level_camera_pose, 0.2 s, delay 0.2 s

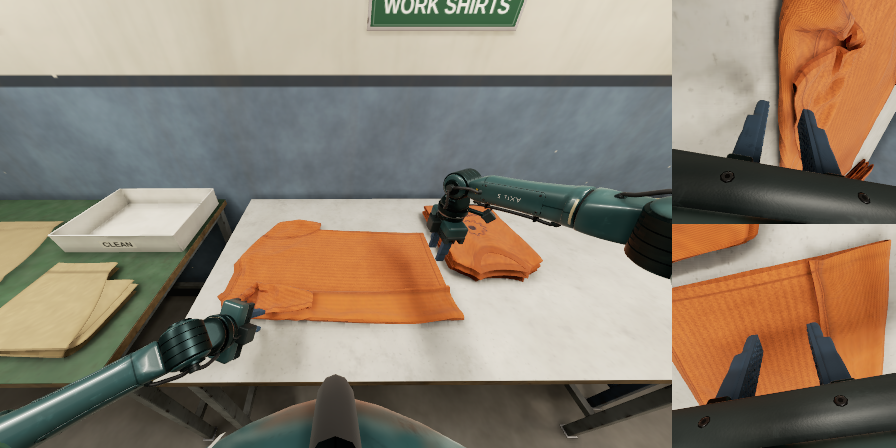R 285 449 456, 0 100 0, 1 0 -100, 43. L -196 530 292, 21 76 61, 24 -65 73, 29. Base. Head 0 38. Camera 1373, 0 61 79, 100 0 0
R571612364500600500501500400043 L451632323521576561524435573029 B500500500 E500500

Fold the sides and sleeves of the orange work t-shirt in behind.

L451634328520577561524436573029
